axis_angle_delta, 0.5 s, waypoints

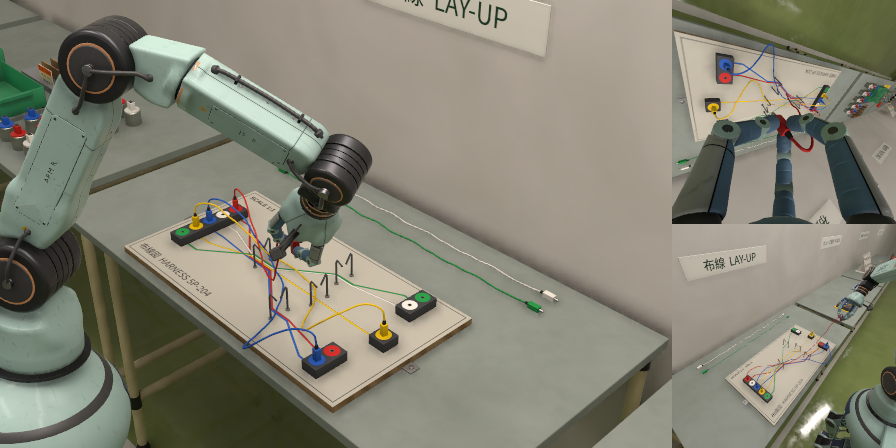R 311 -247 280, 16 58 -80, 19 78 60, 10, tips 0 -15 144, 10 6 145, -12 7 145. Base. Camera -443 -1164 1044, 58 63 -52, 73 -68 -1

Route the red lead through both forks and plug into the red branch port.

position: 0.5 -1.9 -10.1; rotation: 0.01 -0.01 1.00 5.7; gripper: 0.9; thumb: 0.0 0.1 0.0; index: -2.3 -0.4 -1.4; middle: 2.3 -0.4 -1.3
base: 0.0 0.0 0.0
